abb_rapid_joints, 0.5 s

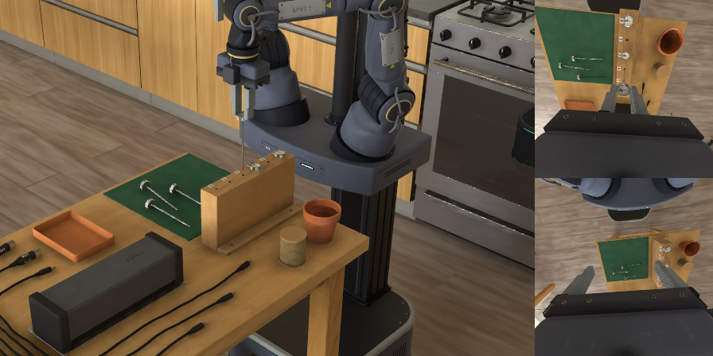R joints -58 7 -12 84 -13 103 44, 301 -69 1221, 0 0 -100, 0 100 0, 110. L joints -18 26 6 74 -21 89 27, 481 125 1116, 0 0 -100, -2 100 0, 24. Torso joints 494. Camera 1716 1326 1928, -64 -59 -49, -68 73 2
T_ROB_R: MoveAbsJ [-58.2,7.5,-12.2,83.7,-12.5,103.3,44.5], vmax, fine, tool0;
T_ROB_R: g_MoveTo 110.0;
T_ROB_L: MoveAbsJ [-18.1,25.8,6.4,74.2,-21.0,88.7,27.2], vmax, fine, tool0;
T_ROB_L: g_MoveTo 23.6;
Set_torso [494.0];

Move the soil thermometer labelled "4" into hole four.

T_ROB_R: MoveAbsJ [-58.2,7.4,-12.2,83.8,-12.6,103.3,44.5], vmax, fine, tool0;
T_ROB_L: MoveAbsJ [-17.7,25.6,6.3,76.2,-20.9,87.0,27.4], vmax, fine, tool0;
T_ROB_L: g_MoveTo 0.0;
